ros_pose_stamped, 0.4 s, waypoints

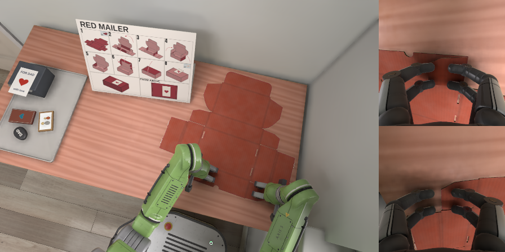R 431 -199 1, 1 10 -100, -1 100 10, 29, tips 18 -20 131, 18 25 133, -18 26 133, -18 -20 131. L 426 58 6, 1 -22 -98, 0 98 -22, 22, tips 18 18 128, 18 -21 131, -18 -21 131, -18 18 129. Base. Camera 304 70 981, 28 9 -96, 34 -94 1
right_pose: {position: {x: 0.4311, y: -0.1992, z: 0.0008}, orientation: {x: -0.007, y: 0.999, z: 0.049, w: 0.003}}
right_gripper: {position: 0.0289}
right_thumb: {thumb_x: 0.0184, thumb_y: -0.0202, thumb_z: 0.1310}
right_index: {index_x: 0.0184, index_y: 0.0247, index_z: 0.1326}
right_middle: {middle_x: -0.0184, middle_y: 0.0258, middle_z: 0.1328}
right_ring: {ring_x: -0.0184, ring_y: -0.0203, ring_z: 0.1307}
left_pose: {position: {x: 0.4257, y: 0.0577, z: 0.0057}, orientation: {x: -0.001, y: 0.994, z: -0.111, w: 0.005}}
left_gripper: {position: 0.0223}
left_thumb: {thumb_x: 0.0184, thumb_y: 0.0177, thumb_z: 0.1284}
left_index: {index_x: 0.0184, index_y: -0.0206, index_z: 0.1305}
left_middle: {middle_x: -0.0184, middle_y: -0.0205, middle_z: 0.1306}
left_ring: {ring_x: -0.0184, ring_y: 0.0180, ring_z: 0.1287}
base: {forward: 0.0000, left: 0.0000, turn_left: 0.000}

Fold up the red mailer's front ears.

right_pose: {position: {x: 0.4307, y: -0.1866, z: -0.0032}, orientation: {x: -0.004, y: 0.998, z: 0.070, w: -0.001}}
right_gripper: {position: 0.0367}
right_index: {index_x: 0.0184, index_y: 0.0317, index_z: 0.1364}
right_middle: {middle_x: -0.0184, middle_y: 0.0268, middle_z: 0.1345}
right_ring: {ring_x: -0.0184, ring_y: -0.0206, ring_z: 0.1308}
left_pose: {position: {x: 0.4241, y: 0.0599, z: -0.0028}, orientation: {x: 0.000, y: 0.993, z: -0.114, w: 0.001}}
left_gripper: {position: 0.0337}
left_thumb: {thumb_x: 0.0184, thumb_y: 0.0286, thumb_z: 0.1356}
left_index: {index_x: 0.0184, index_y: -0.0206, index_z: 0.1310}
left_middle: {middle_x: -0.0184, middle_y: -0.0206, middle_z: 0.1310}
left_ring: {ring_x: -0.0184, ring_y: 0.0295, ring_z: 0.1363}
base: {forward: 0.0000, left: -0.0003, turn_left: -0.001}
